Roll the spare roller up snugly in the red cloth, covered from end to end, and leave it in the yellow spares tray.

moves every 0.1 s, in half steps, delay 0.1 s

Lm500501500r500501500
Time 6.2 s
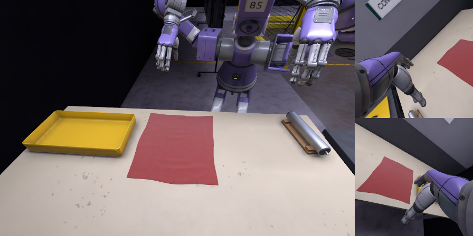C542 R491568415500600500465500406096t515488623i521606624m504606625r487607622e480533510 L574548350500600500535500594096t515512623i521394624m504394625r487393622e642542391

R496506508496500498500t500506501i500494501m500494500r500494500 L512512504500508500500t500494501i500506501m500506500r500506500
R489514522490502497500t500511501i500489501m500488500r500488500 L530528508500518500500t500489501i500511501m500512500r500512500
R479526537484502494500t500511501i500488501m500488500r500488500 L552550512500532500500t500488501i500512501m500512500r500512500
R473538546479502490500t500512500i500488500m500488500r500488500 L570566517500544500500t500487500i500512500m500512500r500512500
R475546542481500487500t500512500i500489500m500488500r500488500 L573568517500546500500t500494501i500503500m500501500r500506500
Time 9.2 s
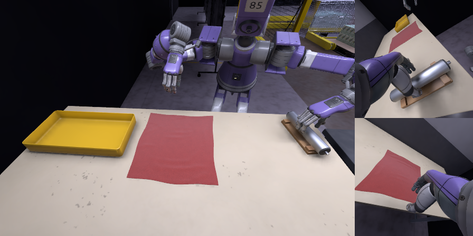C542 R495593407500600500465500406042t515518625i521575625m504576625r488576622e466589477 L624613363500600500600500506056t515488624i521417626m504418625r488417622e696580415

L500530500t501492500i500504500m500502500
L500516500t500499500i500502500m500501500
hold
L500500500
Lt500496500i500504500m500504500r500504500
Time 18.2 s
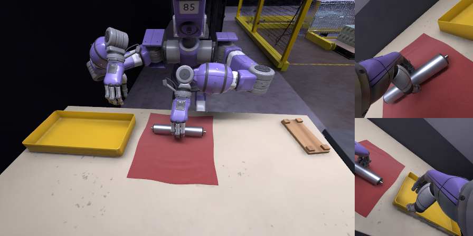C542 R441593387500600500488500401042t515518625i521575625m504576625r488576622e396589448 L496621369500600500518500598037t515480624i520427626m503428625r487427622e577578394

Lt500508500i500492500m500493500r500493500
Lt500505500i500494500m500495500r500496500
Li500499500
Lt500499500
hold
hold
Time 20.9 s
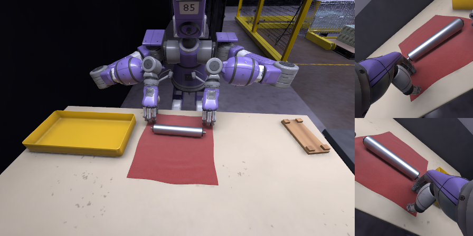C542 R471622393500600502488502401042t515518625i521575625m504576625r488576622e403594437 L528623386500600501513498599042t515482624i521425625m504425625r487424622e607580407

R497514500 L502514503
hold
R498510501 L500510500504500499500
R498508501t500503500i500498501m500498501r500497500 L502508499t500498500i500503500m500502500r500503500
R499506498t500505500i500496501m500496501r500495500 L502508499t500496500i500505500m500505500r500505500
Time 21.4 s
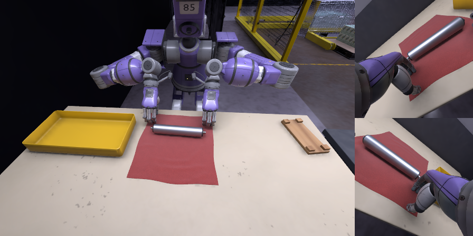C542 R470623393501600501488501401041t515518624i521575625m504575625r488576622e403595438 L528623387500600501512499599042t515481624i521424625m504425625r487424622e607581407

R498508497t500505500i500495500r500495500 L500508497r500505500
R498508497t500505500i500493500m500495500r500495500 L499506496t500496500i500504500m500504500r500505500
R498506497t500504500i500494500m500495500r500495500 L501506494t500497500i500504500m500504500r500505500
R498506494t500504500i500494500m500495500r500495500 L501506494t500497500i500504500m500504500r500506500
R498508494t500505500i500493500m500495500r500495500 L501506494t500497500i500504500m500504500r500506500
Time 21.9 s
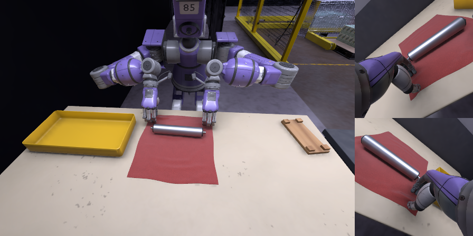C542 R470623392501600501488501401027t515525625i521568626m504568625r488567622e403595438 L528623385500600501512499599031t515476624i521430625m504431625r487432622e607581408

R499506496t499505500i500494500m500495500r500495500 L499506496t500496500i500504500m500504500r500506500
R499506496t499505500i500494500m500495500r500494500 L501508494i500504500m500504500r500506500
R499508496t500505500i500493500m500495500r500494500 L500506493t499496500i500504500m500504500r500506500
R499508496t500505500i500493500m500495500r500494500 L501506494t499496500m500504500r500506500
R499506496t500505500i500493499m500495500r500494500 L501506494t500496500i500503500m500504500r500506500
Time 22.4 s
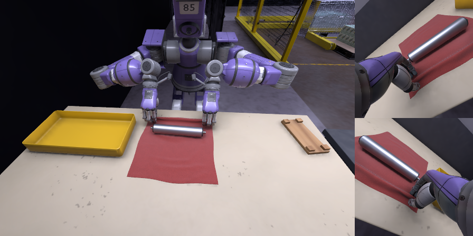C542 R470623390501600501488501401011t515533625i521559626m504560625r488559622e403595437 L528623384500600502512499599020t515472624i521436625m504437625r487442622e607581407

R499508496t500505500i500492499m500495500r500494500 L501506494t500496500i500503500m500504500r500506500
R498506494t500506500i500493499m500495500r500494500 L500506493t500495500m500504500r501506500
R498506494t500506500i499494499m500495500r500494500 L500506493t500495500i500503500m500504500r501506500
R498506494500500500500t499507500i499495499m500495500r500495499 L500508493t500495500i500503501m499504500
R498508494t499503499m500495500 L500506493t500495500m499504500
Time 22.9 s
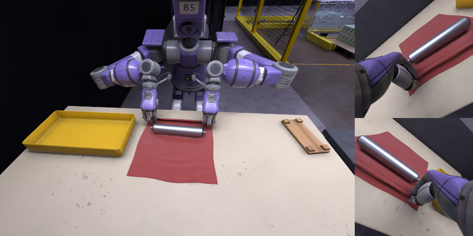C542 R470623389501600502488502401000t515538626i521552626m504552626r487549622e403595437 L528623382500600502512498599009t515466624i521441625m504443625r488451622e607581407

R497508492t500507498m500499500 L500506493t500495500i500503500m500504500
R499508491t501513495i499492497m500498498 L500508493t500495500i500504500m500505500
R499506496t501519494i499490496m500497498 Lt500495500i500504500m500505500
Rt502520493i499488496m500496498 L500506497i500504500m500505500
R499506498 Lt500498499i500505500m500505500
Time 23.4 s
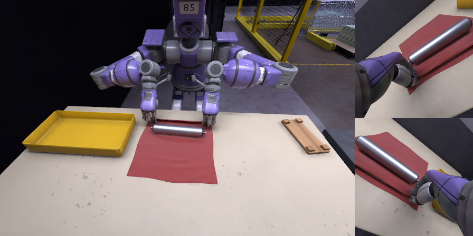C542 R470623388501600502488502401000t515539625i521551626m504549625r487547621e404595437 L528623381500600502512498599000t515462625i521446626m504449626r488453622e606581407

Li500506499
Lt500496498m500502499
Rt502520493 Lt500489497i499504498m501502498
Lt501483495i498507497m501504498
R499502498 L502504499t501480493i498509496
